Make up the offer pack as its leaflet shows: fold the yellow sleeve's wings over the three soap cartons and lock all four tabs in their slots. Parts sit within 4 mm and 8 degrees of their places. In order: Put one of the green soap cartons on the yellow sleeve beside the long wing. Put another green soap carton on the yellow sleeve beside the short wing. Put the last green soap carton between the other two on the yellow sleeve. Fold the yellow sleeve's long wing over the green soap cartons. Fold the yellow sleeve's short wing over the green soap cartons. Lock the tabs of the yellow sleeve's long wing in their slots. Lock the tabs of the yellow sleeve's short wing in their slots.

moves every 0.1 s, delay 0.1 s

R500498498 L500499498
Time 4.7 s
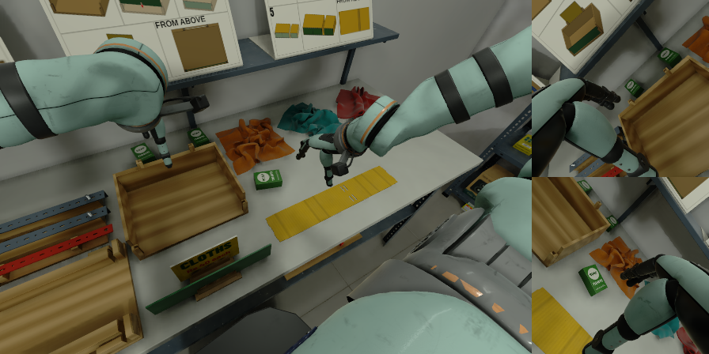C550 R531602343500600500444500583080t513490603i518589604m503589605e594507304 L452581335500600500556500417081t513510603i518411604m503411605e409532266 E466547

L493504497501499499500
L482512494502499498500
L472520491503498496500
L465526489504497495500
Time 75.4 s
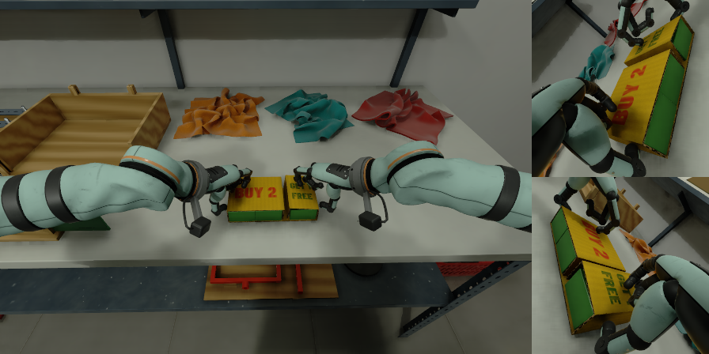C545 R523594331475596515431472567031t513509591i513569591m505536563e613554270 L485594330513598518438522425030t513490591i513431591m505463563e395555278 E500526

R504500499
R503500499 Lt501501500
R502499499 Li500500501
R501499499
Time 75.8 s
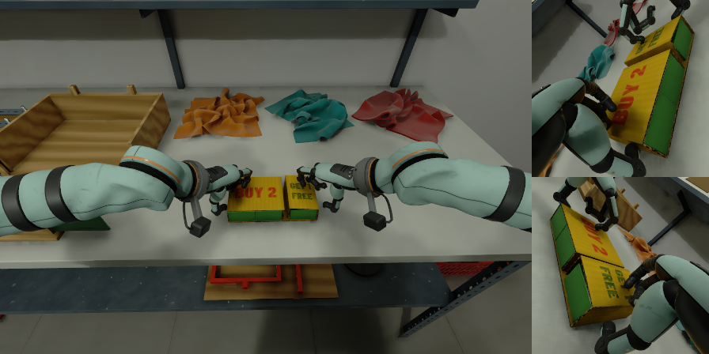C545 R525594331475596515431471567031t513509591i513569591m505536563e614554269 L485594330513598518438522425031t513490591i513431591m505463563e395555278 E500526

hold
Ri500500499
Lt500500499
R500499499500501501500
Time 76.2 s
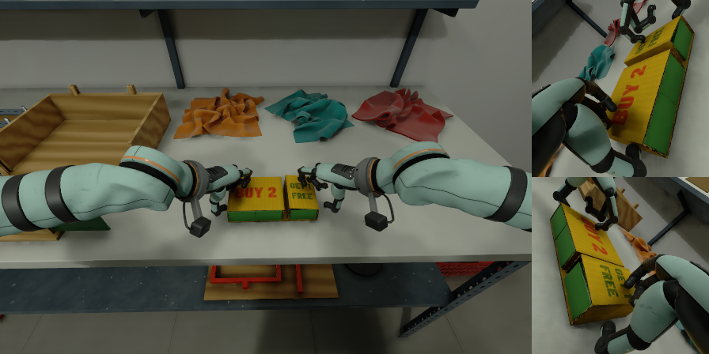C545 R525594331475596515431472567031t513509591i513569591m505536563e614554269 L485594330513598518438522425031t513491591i513431591m505463563e395555278 E500526

R498499499500503505500 Lt499499499i499499501
R495498499499504508500i500499501
R496498499500500509500
R498498500501494509500
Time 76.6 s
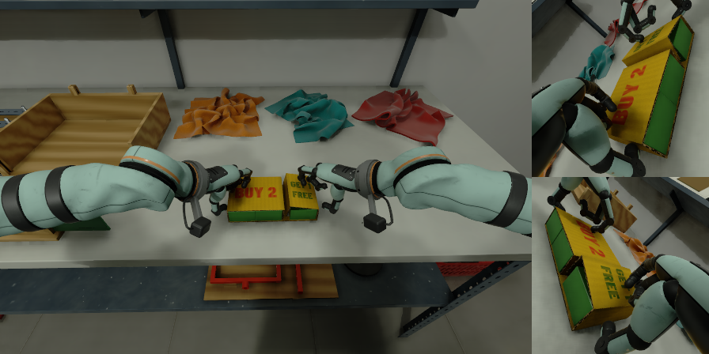C545 R524594331469594515436468569031t513509591i513569591m505536563e614556268 L485594330513598518438522425030t513490591i513431591m505463563e395555278 E500526

R500497501502492508500
R500497501502492509500
R500498501502491511500 Lt501501500
R500497502503491513500
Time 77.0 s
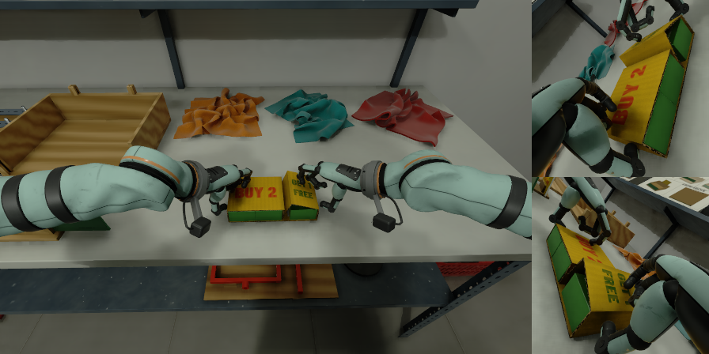C545 R523593331456589513434458562030t513509591i513569591m505536563e616557267 L485594330513598518438522425030t512490591i513431591m505463563e395556278 E500526

R500497502503494510500
R500498500501498504500
R498500498499501496500
R497500498499503491500 Lt500501500
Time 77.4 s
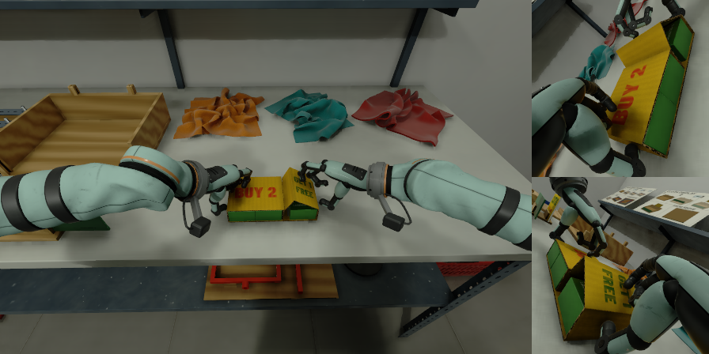C545 R523592332443582511435447555030t513509591i513569591m505536563e616565265 L485594330513598518438522425031t513490591i513431591m505463563e395555278 E500526

R497500498499504490500
R498500498499504491500 Li500500501
R498500498499503491500 Lt500499500
R499500498499503492500 Lt500499500
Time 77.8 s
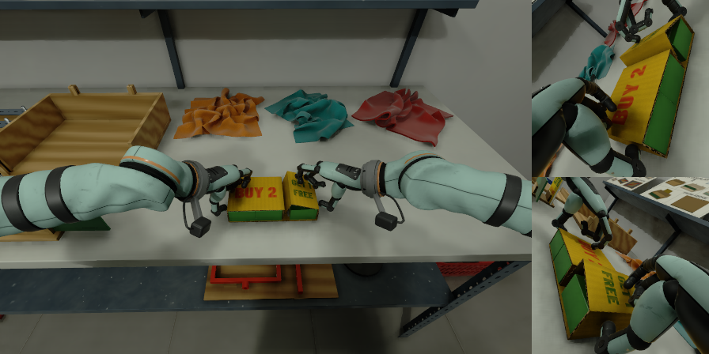C545 R522593331455588513432457559030t513509591i513569591m505536563e615555268 L485594330513598518438522425031t513491591i513431591m505463563e395556278 E500526

R499499498500504493500i500501500e496490505
R500499498500504494500
R500499499
hold
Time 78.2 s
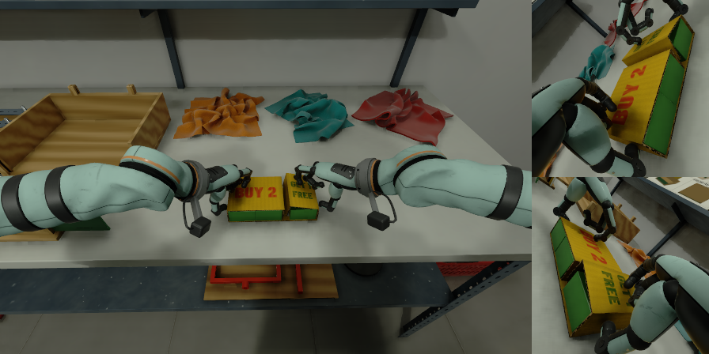C545 R523594331466593514431465563031t513509591i513569591m505536563e614550269 L485594330513598518438522425030t513490591i513431591m505463563e395555278 E500526

hold
R499499499 L499492499
L499484499499500500500
R500498499500500502500i500499500 L505485497495500498500
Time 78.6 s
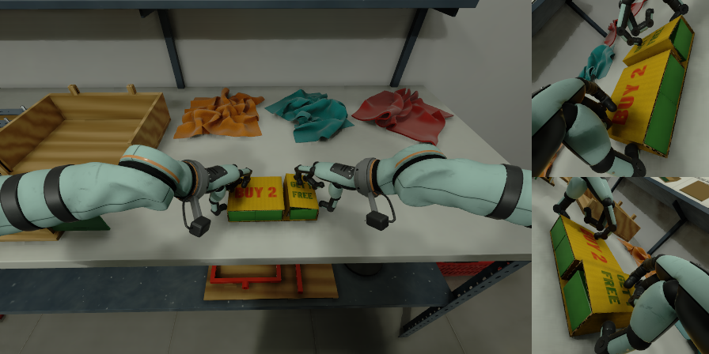C545 R522594331466593514431465563031t513509591i513570591m505536563e614550269 L485593329512598518438522425031t513490591i513431592m505463563e395555278 E500526

R501498498500501504500 L512492495490500496500i500500499
R501498498500501506500 L517495494487500495500
R500498499500501507500 L520496494485500495500
R500498499499501507500 L520496494485500495500
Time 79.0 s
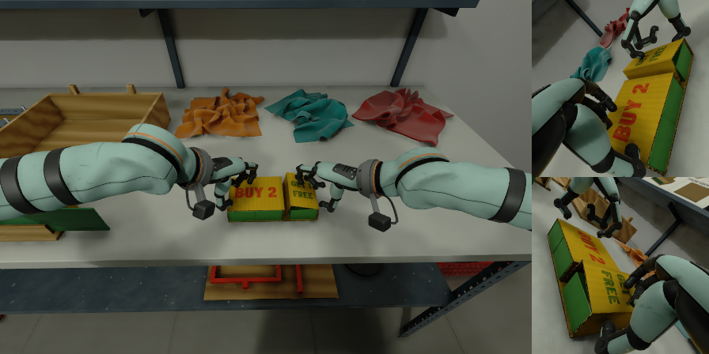C545 R523593331461591514433462564031t513509591i513569591m505536563e615551268 L490589328517598505439515422030t513490591i513431591m505463563e398552281 E500526

R501498499499501507500 L519496493486500494500
R501498498500501505500 L519498493486500494500
R500498498500501504500 L520499494488500495500
L518503496493499497500
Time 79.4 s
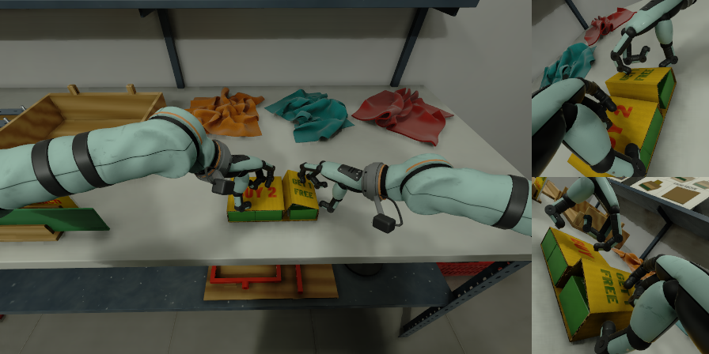C545 R523593331453587514438456565030t513509591i513569591m505536563e616553266 L499588324525595483439502420030t513490591i513431591m505463563e405551285 E500526

L514506498
L508503499
L502500499500500500500
hold
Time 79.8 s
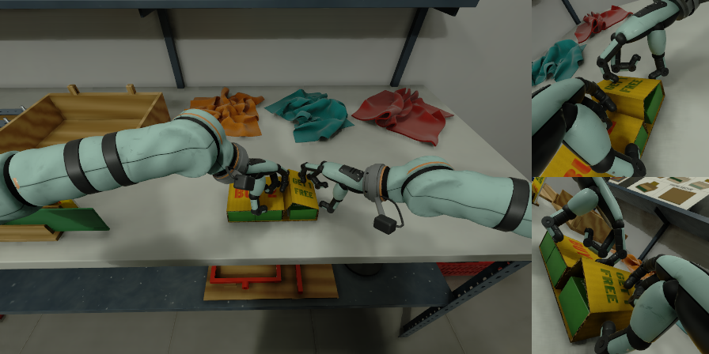C545 R523593331451586514439455566030t513509591i513569591m505536563e616553266 L505590323527593477440498420030t513490591i513431591m505463563e410553287 E500526

hold
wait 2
R498499498
R498499497 L499499499
hold
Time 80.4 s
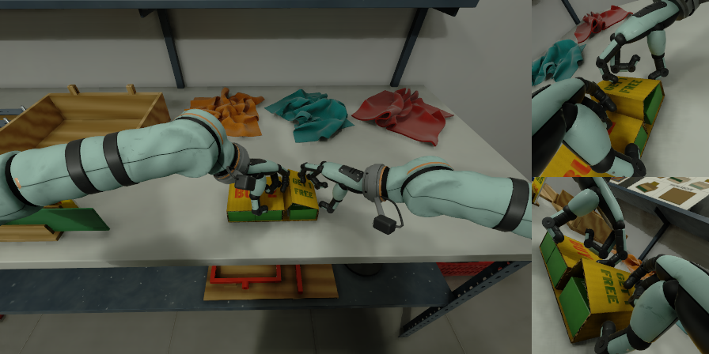C545 R523593331451586514439455566030t513509591i513569591m505536563e616553266 L505590323527593477440498420030t513490591i513431591m505463563e410553287 E500526

R498498498i500501500
hold
hold
hold
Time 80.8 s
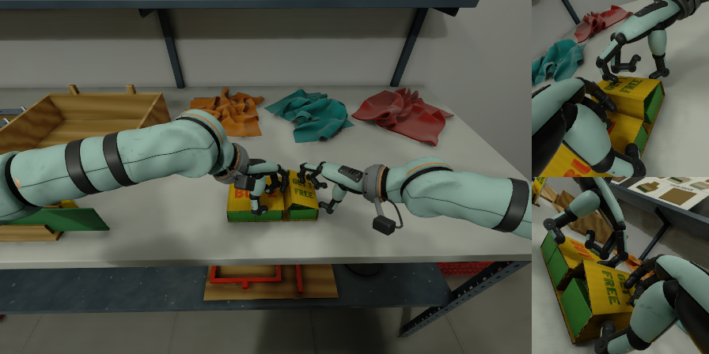C545 R522593330451586514439455566031t513509591i513569591m505536563e616553266 L505591323527593477440498420030t513490591i513431591m505463563e410553287 E500526

L501499499
L502499499
L503499499
L503499499
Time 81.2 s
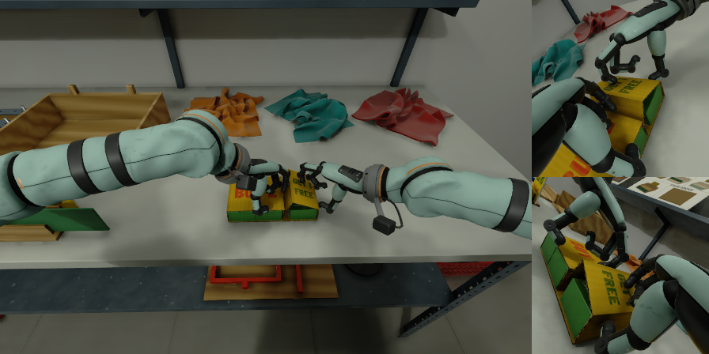C545 R522593330451586514439455566031t513509591i513569591m505536563e616553266 L506591324527593477440498420030t513490591i513431591m505463563e410553287 E500526

L504500499
Ri500500501 L504500499
L503500498500501500500
Li500499501
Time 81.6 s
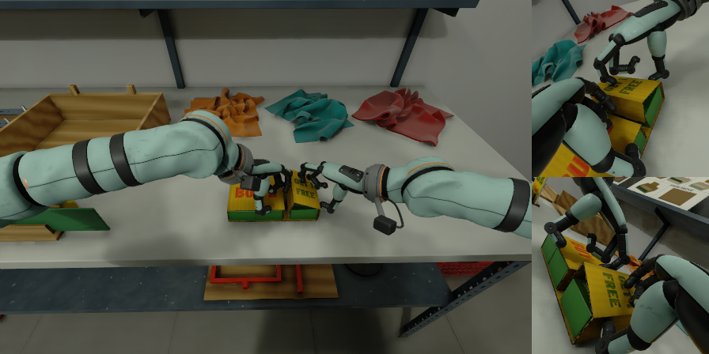C545 R523592331451586514439455566031t512509591i513569591m505536563e616553266 L507591324528593477440498420030t513490591i513432591m505463563e411553288 E500526

Rt501501500
Li500498501
hold
R499500499t501502500 L502499498
L503499498
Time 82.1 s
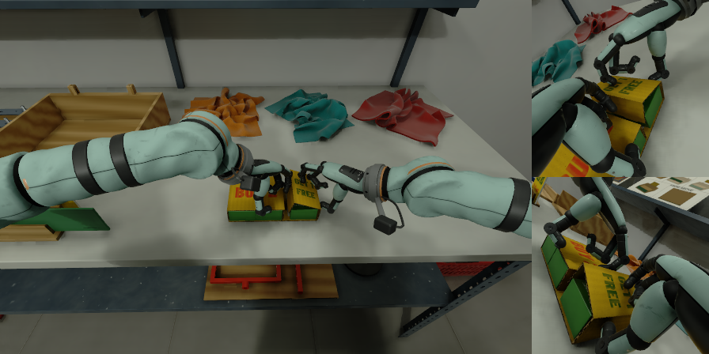C545 R523592330451586514439455566031t512509591i513569592m505536563e617553266 L507591324528593477441498420030t513490591i513432592m505463563e411553288 E500526

R499500499
R499500499t501502499 L503499498i500498500
hold
hold
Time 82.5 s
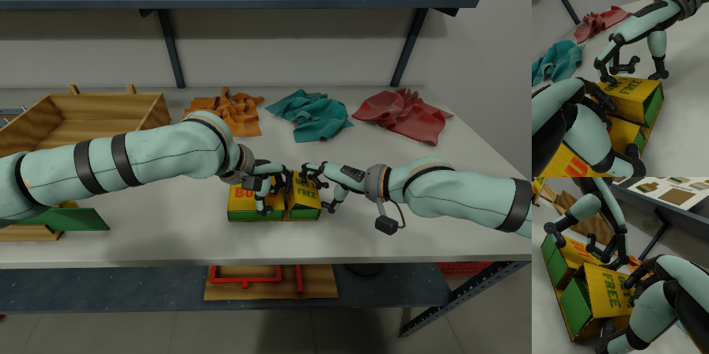C545 R523592331451586514439455566030t512510591i513569591m505536563e617553266 L507591324528593477441498420030t513490591i513431592m505463563e412553288 E500526

hold
R498499499501499500500t502501499 L498498498
R498499499501498500500 L493495498
R497499499501497499500 L484491499502501501500
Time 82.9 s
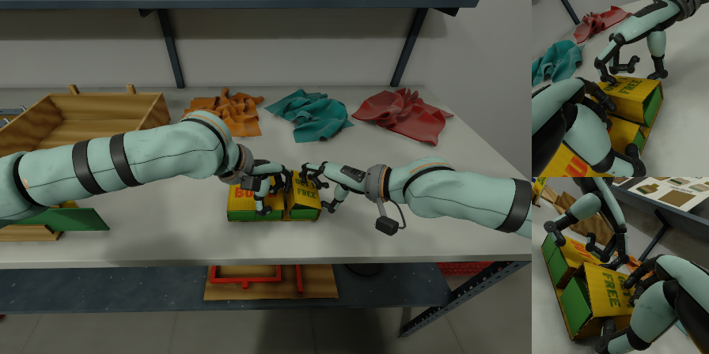C545 R523593331451586515439454564030t513510591i513569592m505536563e617553266 L507591323528593477440498420031t513490591i513430592m505463563e411553288 E500526

R496499499501497498500i500499500 L477488500504501502500i500501500
R496499498500499496500i500499499 L476492502508500503500
R497499498500500494500t500499500 L479497504513500505500
R497500499500500493500 L480499504514501506500
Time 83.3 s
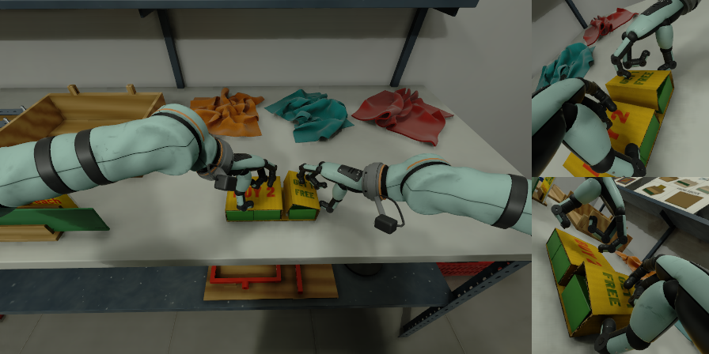C545 R523593331454588514435456562029t514511590i513569591m505536563e616552267 L498588325524596486440504420031t513490591i513431592m505463563e405551284 E500526

R498500499500501494500 L481500504514501506500
R498499498500502494500 L481500505515500505500
R499499498500502494500t499499500i500501500 L481500504514500505500
R499500498500501495500 L485500503511500505500
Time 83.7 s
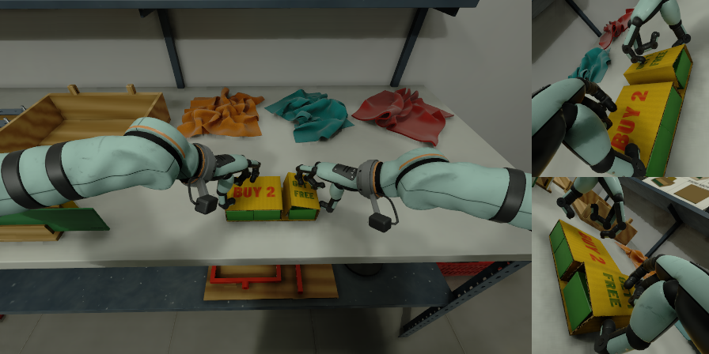C545 R522593330463592514432463563029t514510591i513568591m505536563e615550268 L489588328516598508439516423030t513490591i513431592m505463563e398551281 E500526

R499500499500501496500i500501501 L490500502508500503500
R499499499500501498500 L495500501504500502500
L498499500
hold
